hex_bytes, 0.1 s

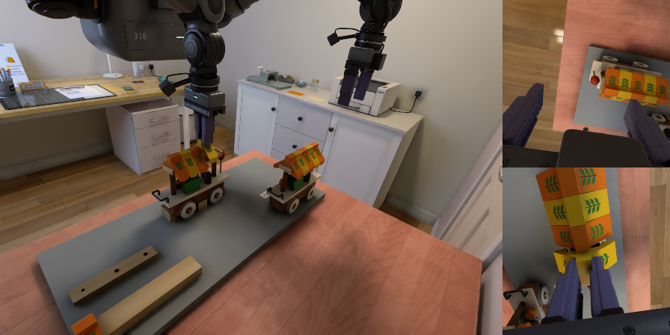R -94 270 586, 0 100 0, -74 0 67, 15. L 286 155 673, 0 100 0, -67 0 -74, 94. Base. Camera 486, 5 51 86, 100 -9 0

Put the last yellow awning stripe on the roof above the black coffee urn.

80A80082B7F6811800FFF800800800800800800000800800800
